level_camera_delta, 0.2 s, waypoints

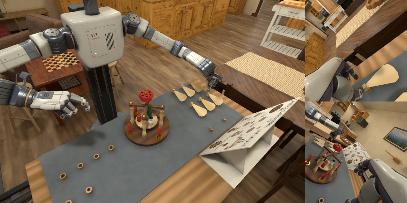R -268 454 427, 40 91 7, 90 -41 16, 70, tips 15 4 124, 24 89 125, 7 89 126, -10 40 66, -21 39 60. L 375 655 843, -1 100 7, -77 4 -64, 12, tips 15 -27 124, 15 -66 125, 6 -43 75, -10 -40 66, -21 -39 60. Base. Camera 746, 1 68 74, 100 -2 0

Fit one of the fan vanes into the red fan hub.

R500500500500500500501t500499500i500501500m500500500r500500500l500500500 L500520501500500500501t500500500i500500500m500500500r500500500l501501500
